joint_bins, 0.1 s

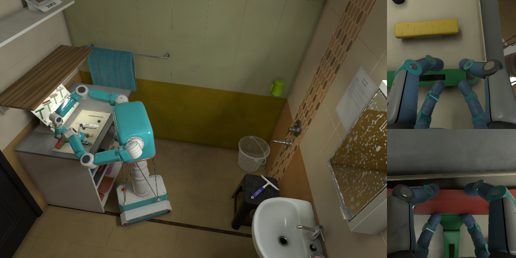R joints 97 50 -104 78 -72 69 25, 553 -268 29, 0 0 -100, -96 -27 0, 48, tips 0 -30 123, 31 0 123, 0 31 123, -30 0 123. L joints 76 5 -55 71 -89 78 -93, 386 -177 62, -30 -49 -82, -91 -13 40, 32, tips 0 23 123, 23 0 123, 0 -23 123, -23 0 123. Torso joints 386. Base. Camera 133 1413 1541, -30 -67 -68, -94 34 7

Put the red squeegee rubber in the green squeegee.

128 128 128 128 128 128 128 119 128 128 128 128 128 128 128 128 128 128 128 128 128 128 128 128 128 128 128 64 128 128 128 128 128 128 128 128 128 128 128 128 128 128 128 128
